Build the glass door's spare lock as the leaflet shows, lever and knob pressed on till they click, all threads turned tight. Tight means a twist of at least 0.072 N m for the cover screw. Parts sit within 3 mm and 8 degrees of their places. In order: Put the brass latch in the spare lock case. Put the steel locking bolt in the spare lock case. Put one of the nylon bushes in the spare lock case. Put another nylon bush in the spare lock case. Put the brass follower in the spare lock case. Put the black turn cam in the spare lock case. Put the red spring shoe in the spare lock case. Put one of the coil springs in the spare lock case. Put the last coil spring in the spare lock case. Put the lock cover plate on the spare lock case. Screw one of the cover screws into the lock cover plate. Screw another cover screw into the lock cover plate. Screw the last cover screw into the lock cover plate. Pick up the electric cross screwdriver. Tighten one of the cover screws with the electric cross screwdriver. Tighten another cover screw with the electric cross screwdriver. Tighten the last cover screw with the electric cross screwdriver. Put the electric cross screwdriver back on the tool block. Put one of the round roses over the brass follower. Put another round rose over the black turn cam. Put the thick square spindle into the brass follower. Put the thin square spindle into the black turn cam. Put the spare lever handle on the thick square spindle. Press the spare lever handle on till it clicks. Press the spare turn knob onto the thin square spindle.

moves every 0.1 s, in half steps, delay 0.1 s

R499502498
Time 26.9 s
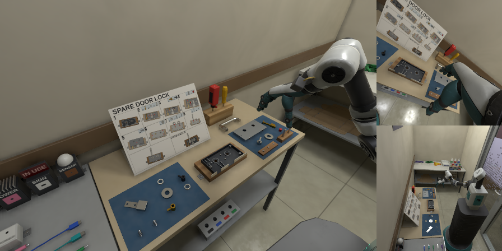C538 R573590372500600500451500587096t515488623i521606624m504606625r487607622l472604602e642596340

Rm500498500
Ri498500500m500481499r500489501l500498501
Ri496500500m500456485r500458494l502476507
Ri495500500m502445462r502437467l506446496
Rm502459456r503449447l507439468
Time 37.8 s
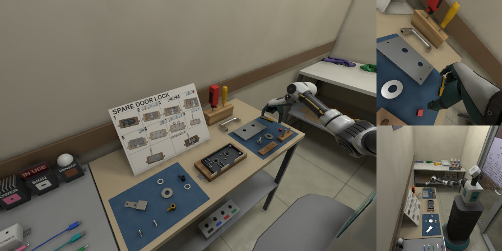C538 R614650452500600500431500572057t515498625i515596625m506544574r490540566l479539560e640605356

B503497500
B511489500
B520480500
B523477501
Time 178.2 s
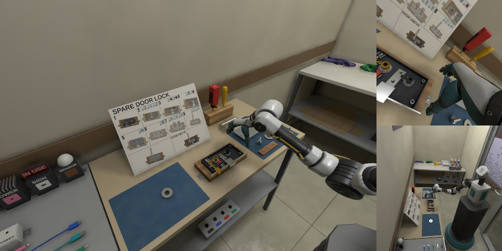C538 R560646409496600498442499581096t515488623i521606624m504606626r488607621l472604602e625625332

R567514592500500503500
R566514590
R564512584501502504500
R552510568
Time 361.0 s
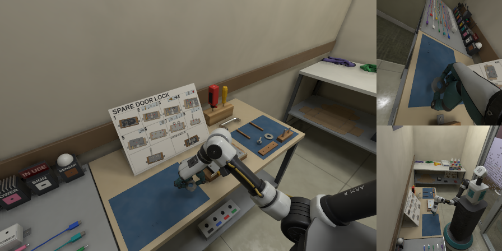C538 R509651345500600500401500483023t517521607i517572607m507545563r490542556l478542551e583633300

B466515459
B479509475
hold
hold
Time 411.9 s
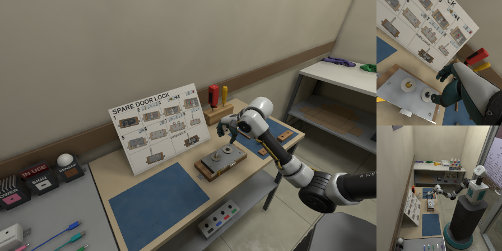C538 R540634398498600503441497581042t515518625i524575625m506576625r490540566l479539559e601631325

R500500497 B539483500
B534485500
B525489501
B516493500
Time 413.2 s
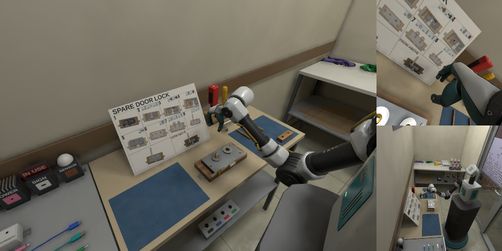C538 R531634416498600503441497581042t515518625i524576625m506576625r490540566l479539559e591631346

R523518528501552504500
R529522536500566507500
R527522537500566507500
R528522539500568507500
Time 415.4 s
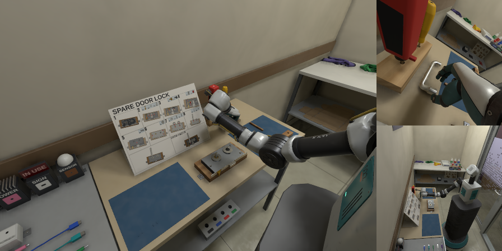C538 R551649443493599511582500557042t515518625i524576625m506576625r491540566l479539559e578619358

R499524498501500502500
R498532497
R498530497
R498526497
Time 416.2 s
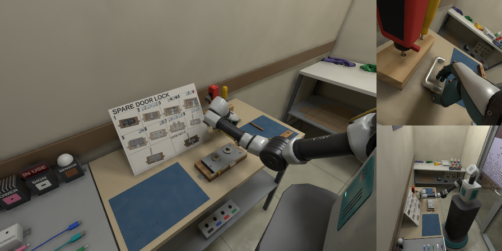C538 R550658443492599512582500557042t515518625i524576625m506576625r490540566l479539559e578621356

R500510500
R499508498
R499506498
hold
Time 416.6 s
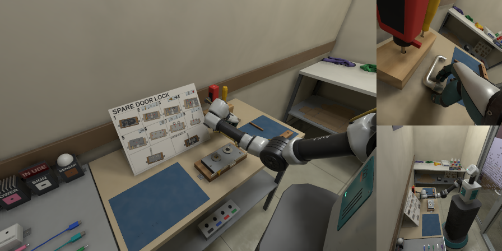C538 R550660443492599512582500557042t515518625i524576625m506576625r490540566l479539559e578621356

hold
hold
Rt500506500i500495500m500495500
hold
Rt500506500i500495500m500495500
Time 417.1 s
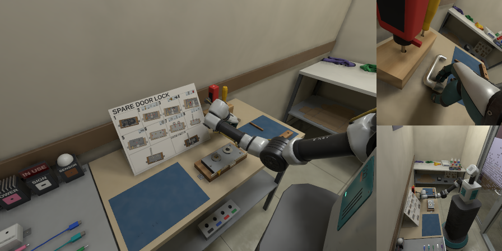C538 R550660443492599512582500557037t515521625i524573625m506573625r490540566l479539559e578621356

Rt500506500i500495500m500495500
Rt500505500i500495500m500495500
Rt500506500i500495500m500495500
Rt500506500i500495500m500495500
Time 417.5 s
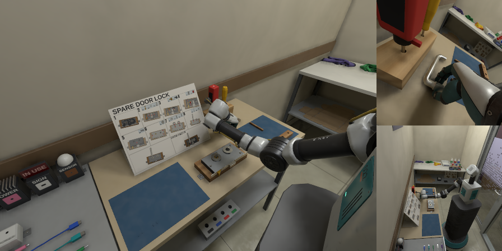C538 R550660443492599512582500557023t515528625i524566625m506566625r490540566l479539559e578621356

Rt500500499i500495500m500495500
Rt500503499i500499500m500499500
Rt501516495i499494498m500495497r500501499l500501499
Rt503529490i498489496m500490495r500500497l501500498
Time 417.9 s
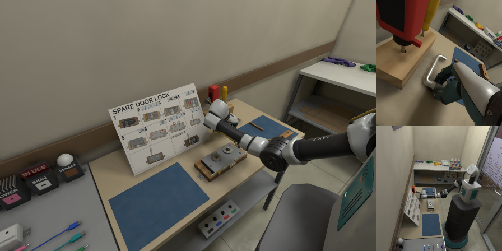C538 R550660443492599512582500557021t515528625i524564626m506564626r491540566l479539559e578621356

Rt504535485i498484494m500485493l501500497
Rm499485493r500500497l501500497
Ri498483494r500500497
Rl500500498
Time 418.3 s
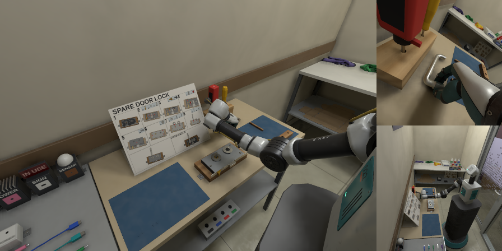C538 R550660443492599512582500557017t515532624i524564625m506564625r491540562l479539556e578621356

Rr499500497l500500498
hold
Rr500500497l500501498
hold
hold
Rt505532486r500501499l500501499
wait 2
R500494497r499501499l500501499
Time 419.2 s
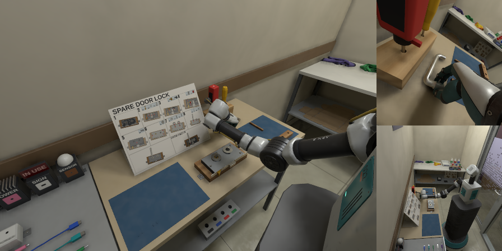C538 R550660443492599512582500557017t515532624i525564625m506564625r491541557l478541552e578621356

R501488494500496500500
R507488485500484500500
R509490476500470500500r500502499
R512492472502462499500
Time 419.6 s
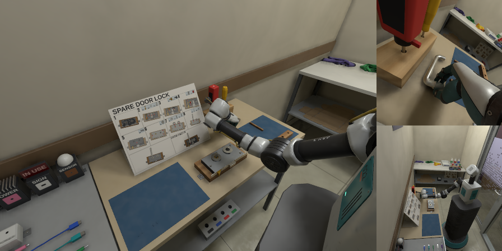C538 R551659441491599511578500562017t515532624i525564625m506564625r490541557l478542551e582624354

R510494473503460500500
R508498477500460500500
R507498480500460500500
R506498481500462500500
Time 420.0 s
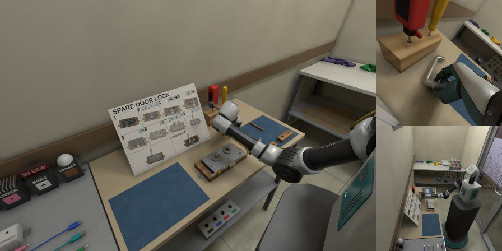C538 R553658436488599508558500582017t515532624i525564625m506564625r490543556l478542551e593630349

R506500481503462500500t505532486i496482493
R504500482503462500500
R504500482500460500500
R503500483500462500500
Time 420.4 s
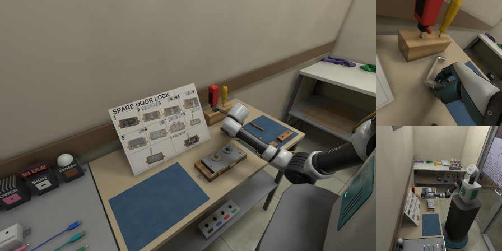C538 R554657433487599505534499594017t515532624i523564625m505564625r490543556l478542551e603632346

R503500483500460500500
R501500482500462500500
R501500484501462502500
R501500484501460502500
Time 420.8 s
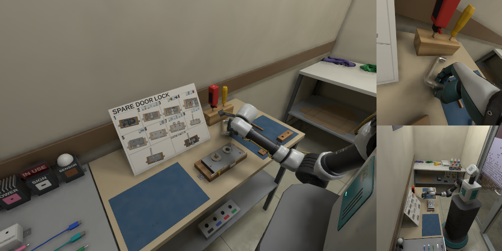C538 R554657430486599501510500600017t515532624i523565625m505563625r490543556l478542551e610633346

R501500484500460500500
R501500484500462500500
R499500486500462500500
R499500486501462502500
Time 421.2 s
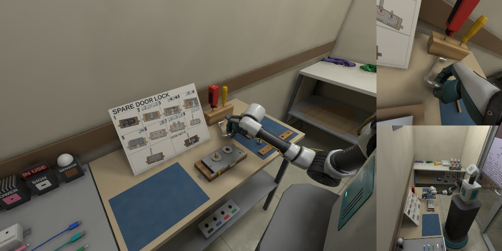C538 R555658427486599498482500598017t515532624i523565625m505563625r490543556l478542551e620631348

R499502486501460502500
R499502486500460500500
R498504487500460500500
R498504487501462502500
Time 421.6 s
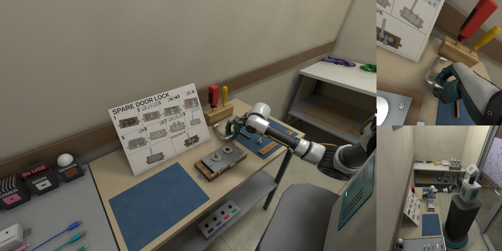C538 R555658424488599494455500590017t515532624i523565625m505563625r490543556l478542551e630627351

R498504487501464502500
R499504488500468500500
R498502491500476500500
hold
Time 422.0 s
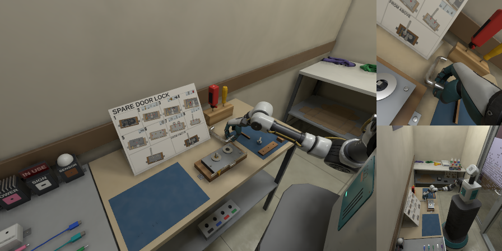C538 R555659422489599491433499574017t516532624i523565625m505563624r490543556l478542551e636622355

R498500497500496500500
hold
Rt503532486m500486494
hold
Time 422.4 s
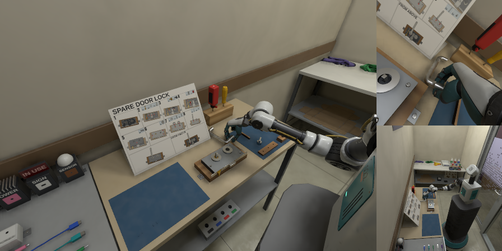C538 R555659421490599491430499571017t516532624i523565625m505563624r490543556l478542551e636622355

hold
hold
hold
R499502498
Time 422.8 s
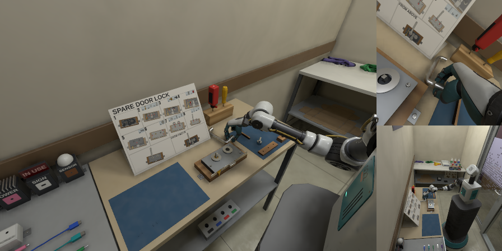C538 R555659421490599491430499572017t515532624i523565625m506563625r490543556l478542551e636622355

hold
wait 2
R500504500t502532486
R500506500
R499508498
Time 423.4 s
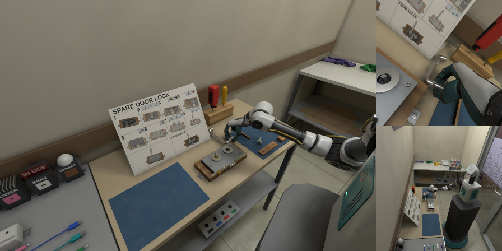C538 R555659421490599491430499572017t515532624i523564625m506563625r490543556l478542551e636622355

hold
R499504498
hold
hold
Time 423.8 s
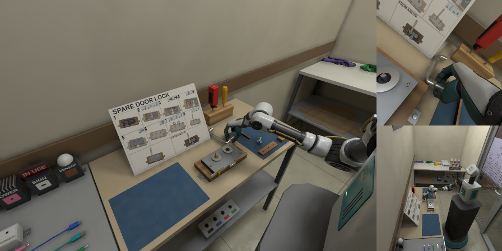C538 R555660421490599491430499572017t514532624i523564625m506563625r490543556l478542551e635622354

hold
R499502498t502517495i499491497m500493497
Rt501500500i500499500m500499500
Rt500498500i500502500m500502500
Rt500496500i500504500m500504500
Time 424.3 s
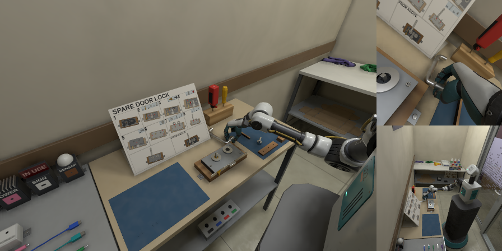C538 R554660421490599491430499572021t514529625i523565625m506564625r490543556l478542551e635623354

Rt500492500i500508500m500508500r500499502l500499501
Rt500492499i500507500m500507500r500497503l500500503
Rt501495500i500503500m501503500r500498506l500499503
Rt501499500r500499504l501498506
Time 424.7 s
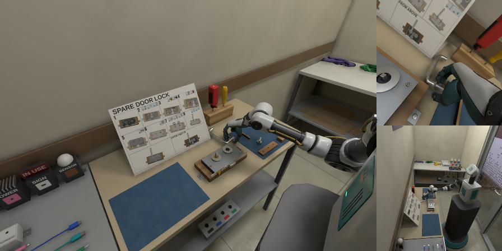C538 R554660421490599491430499572035t514522624i523573625m506572625r490541558l478541553e635623354

R499498498
R499490498t500501500i501499500r500500502l500500503
R499482498r500500502l500500502
R499478498r500500502
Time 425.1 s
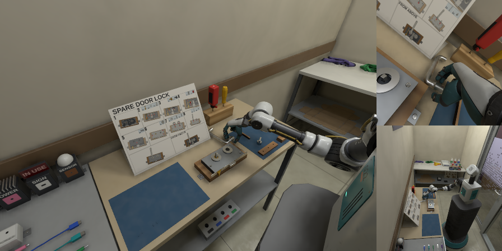C538 R554659421490599491430499572034t515522624i524572625m507571625r490540562l478540558e635622354

R498474507500504500500r500500502
R495472521497514500500r500500502
R489476545495530496500r500500502
R483488572492546493500
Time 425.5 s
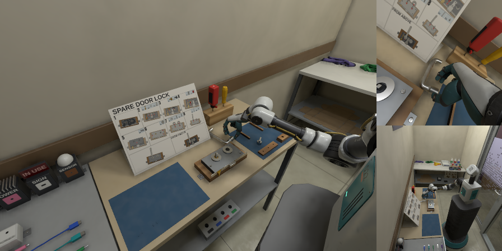C538 R554653424489599490435500576034t515522624i524571625m507571625r490540565l478539559e635621357

R476496582491558492500
R474500573491562492500
R474500556494562492500
R476498542496564491500
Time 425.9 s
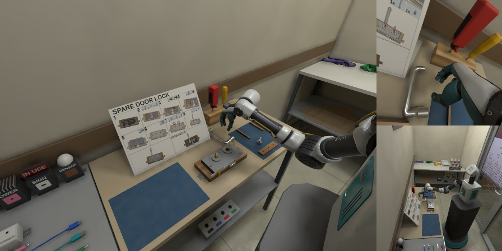C538 R549652439490599488469509595034t515522624i524571625m507571625r490540566l478539559e613624360

R476498525496564491500
R479498508496564491500
R479498488497564490500
R479498468499562488500
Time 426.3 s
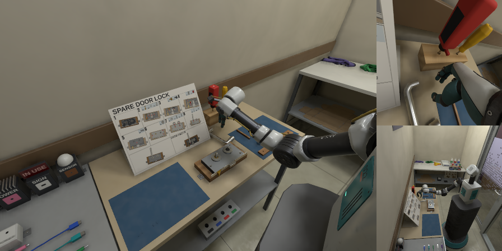C538 R545651444491599489514513598034t515522624i524571625m507571625r490540566l478539559e592622361

R478498447503562488500
R477498428508562487500
R479500424511554487500
R483500433509542488500
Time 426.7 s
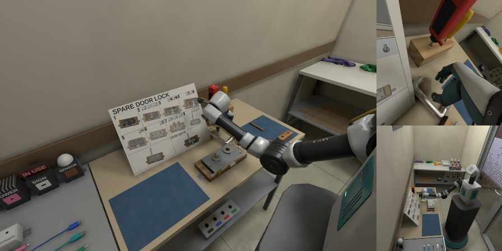C538 R540651431496600496558506581034t515522624i524571625m507571625r490540566l478539559e575623351

R488502449507530492500
R492502466504520495500
R496502478502512496500
hold
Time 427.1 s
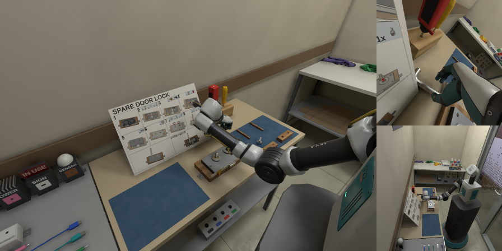C538 R539651424500600501571500570034t515522624i524571625m507571625r490540566l478539559e570624346

hold
hold
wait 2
R500512497
R500524497500502500500
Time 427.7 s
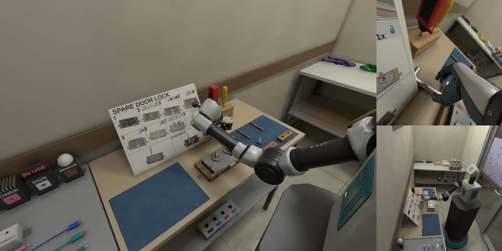C538 R539651424500600500571500570034t515522624i524571625m507571625r490540566l478539559e570624346

R500532497
R500530497498502501500
R500528497
R500522497
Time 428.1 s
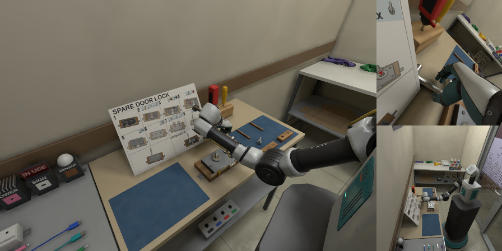C538 R539657424500600500572501569034t515522624i524571625m507571625r490540566l478539559e571624345

R499518498
R499516498
R499512498
R500510497
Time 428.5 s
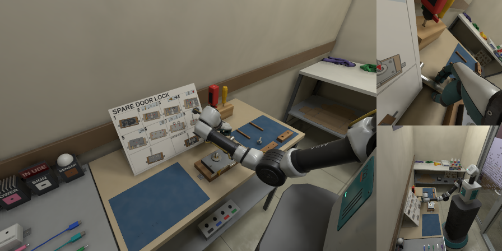C538 R539660424499600499572501569034t515522624i524571625m507571625r490540566l478539559e571625345

hold
hold
Rt500505500i500495500m500496500
hold
Rt500505500m500496500
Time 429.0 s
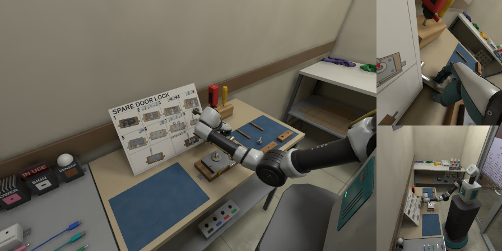C538 R539661424499600500572500569030t515524624i524570625m507569625r490540566l478539559e571625344

Rt500504500i500495500m500496500
Rt500504500i500495500m500496500
Rt500505500i500495500m500496500
Rt500504500i499494500m500496500
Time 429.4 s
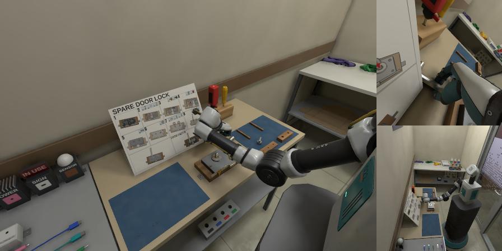C538 R539661424499600500572501569021t515528624i524565626m507565625r490540566l478539559e571625344

Rt500504500i499494500m500496500
Rt500501500i499498500m499500500
Rt501507498i499496498m500498499r500500499
Rt501514495i499494497m500495497r500500497l501500498
Rt502518494i499491497m500492497
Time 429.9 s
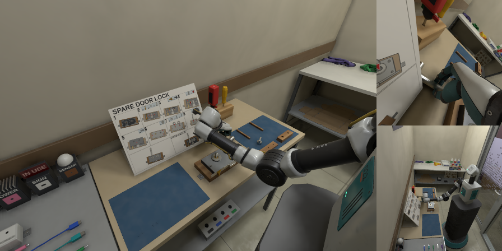C538 R539661424499600500572500569016t515531625i524562626m506562625r490540566l478539559e572625345

Rr500500497l501501497
Rt501516495r500500497
R499504498i498491497l501500498
Rr500500497l500500498
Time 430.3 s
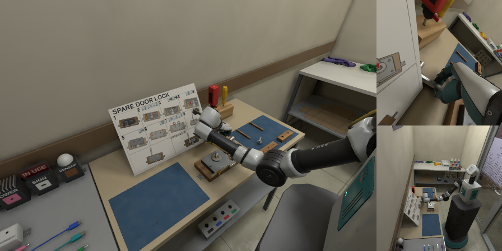C538 R539661424500600500572500569014t515532624i524561626m507562625r490540562l479540556e572625344

hold
Ri499491497r500501497l500500498
R502496499
R506484501r500501498l500501498
R512464503
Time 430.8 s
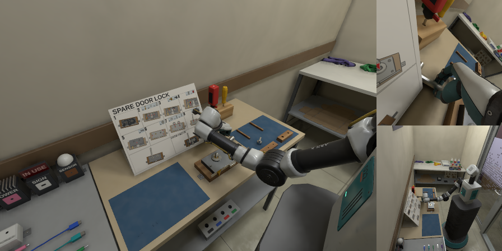C538 R539660424499600499572501569014t515532624i524561625m507562625r490541558l479540553e571625345

R520450503
R525446507500504510500r499501499l500501499
R527448510501510524500
R529454516501516542500
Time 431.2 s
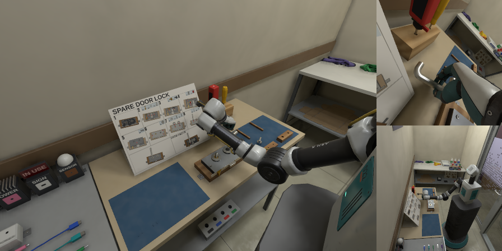C538 R544650426492600500574506567014t515532624i524561625m507562625r490542557l478542551e576625348

R528456514499518556500
R518452504493514562500
R506446491488504561500
R489444468481492556500
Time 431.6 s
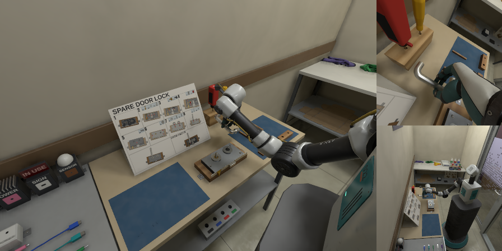C538 R546641428458591499573535559014t515532624i524561625m507562625r490542556l478542551e589626354

R478444447475484551500
R469452424468476544500
R463462406458470541500
R459474396451470538500
